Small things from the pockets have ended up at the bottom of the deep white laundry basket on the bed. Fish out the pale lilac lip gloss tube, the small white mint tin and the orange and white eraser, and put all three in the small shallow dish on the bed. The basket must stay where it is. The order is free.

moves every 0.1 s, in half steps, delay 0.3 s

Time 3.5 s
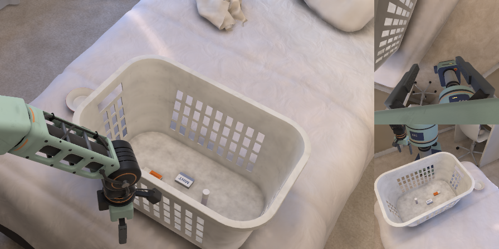C552 R485790405500600500522500402080e419666380

hold
R501490503
R502476505
R505458521500496500500
R508442543501490498500
R515436572501484498500
R520438600503478499500
R527448622504472497500
R530464637504466497500
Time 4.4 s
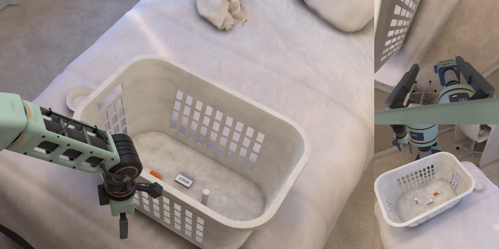C552 R485785408500600500523500403080e418665380

R531480643504462497500
R531492647504460497500
R532504645505460496500
R531514647505458496500
R531528643503458495500
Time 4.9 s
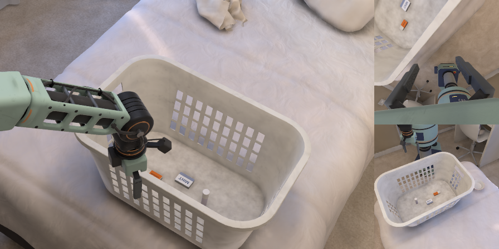C552 R490776429501600502540501408080e419668387

R529544639503458495500
R528564627503458495500
R524582618504460493500
R521602598504462493500
R517620580503464495500
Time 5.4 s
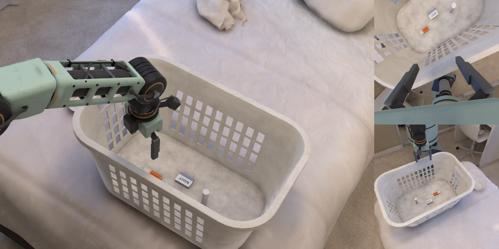C552 R496779456503600504563502422080e427681399

R513632560503470495500
R510640544503474495500
R505644532502482496500
R505646523
R504642514
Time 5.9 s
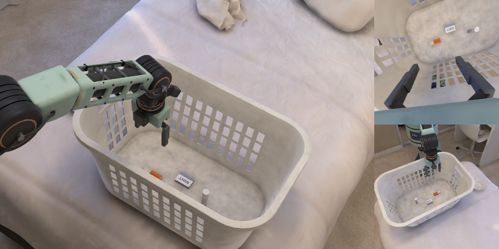C552 R501800476504600507581500442080e436705412

R502632508
R500612504
R501592503
R499570502
R500550500
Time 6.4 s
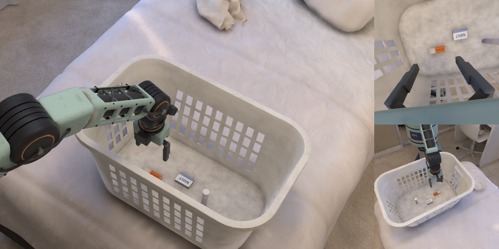C552 R501824479505600507585500447080e439719416

R500530500
hold
hold
hold
hold
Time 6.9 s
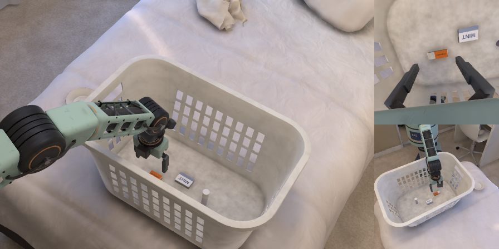C552 R502838480505600508585500447080e441729418

R499518497500498500493
R499538497
R500558496
R500568496501498498500
R499566497
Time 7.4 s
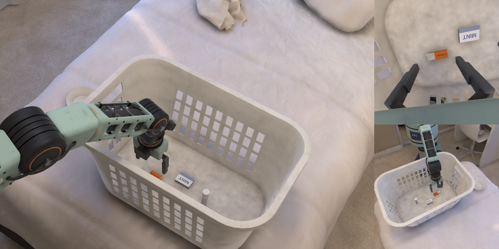C552 R501841480505600508585500447080e441731418

R499558497
R500544500
R500528500
R500518500
hold
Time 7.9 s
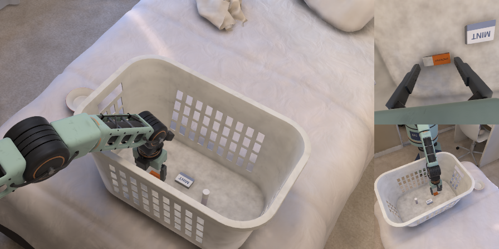C552 R501851479506600508585499448073e442739419

hold
hold
R500500500500500500460
R500500500500500500460
R500500500500500500460
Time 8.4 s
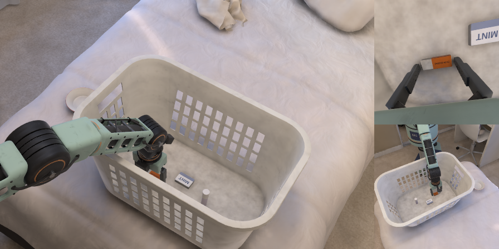C552 R502855479506600508585499448073e442742419

hold
hold
R500498500500500500460
R500498500500500500490
R500498500500500500490
R498498499500500500490
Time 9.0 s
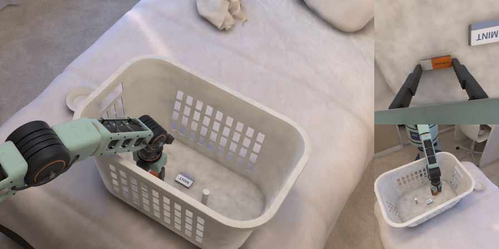C552 R502855479506600508585499448061e442743419

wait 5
R500488500
R500474500
R500450500
R500428500
R498402504
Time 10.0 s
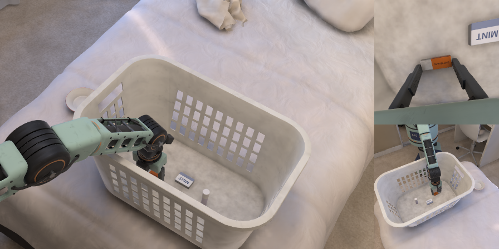C552 R501854479506600508585499448061e442742419

R494382506
R489364512
R482354515
R477350521
R473350528
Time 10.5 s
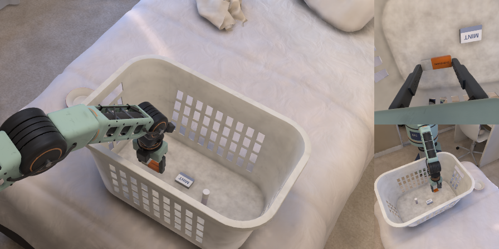C552 R501839480506599508585499448061e441731418

R466354536502498501500
R463356543
R454360550504498500500
R447366560505496498500
R439374569509496496500
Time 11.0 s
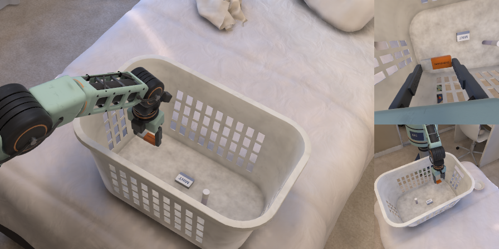C552 R497812485506599509586499448061e436712417

R433382577509494496500
R425394587512494495500
R418408594512494495500
R411428604512494495500
R405450610513494493500
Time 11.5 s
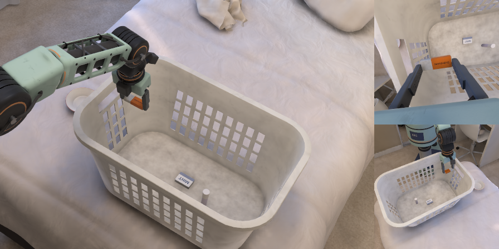C552 R487788497507599513587500450061e427699418

R402478615513494493500
R401504614515494494500
R405536610515494494500
R411562604515494494500
R418586594513494493500
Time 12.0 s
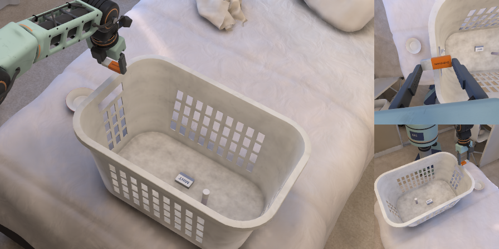C552 R470776516510597521589501454061e417695424

R426602585513494493500
R436616575513494493500
R444626565513494493500
R454634555510496494500
R459640546510496494500
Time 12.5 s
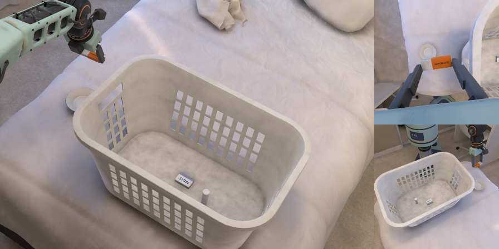C552 R454790535513595529590501457061e410703434

R468644537509496496500
R474644531
R481638522505498498500
R485628515
R491608509
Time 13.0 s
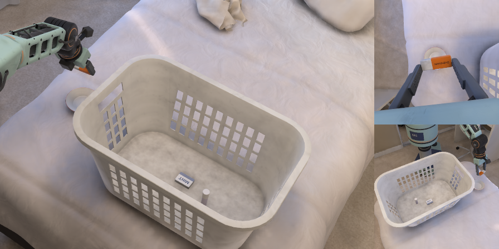C552 R446815545515592536592500460061e406718443

R494588506501500498500
R496564503
R497542501
R500522500
hold
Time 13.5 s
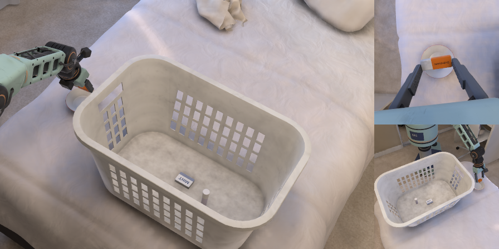C552 R444837548516591537592500461061e405735447

R500504500
hold
hold
R498516499
R497534501
R497550501
